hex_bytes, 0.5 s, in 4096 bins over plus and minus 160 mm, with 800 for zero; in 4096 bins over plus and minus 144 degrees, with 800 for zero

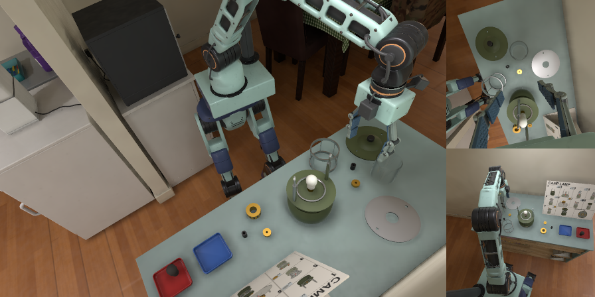R 259 614 450, -1 100 -1, 50 -1 -87, 87. Base. Camera 1706, -16 77 62, 98 20 0

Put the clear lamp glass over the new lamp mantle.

C278D9BC68008008005DB800800800
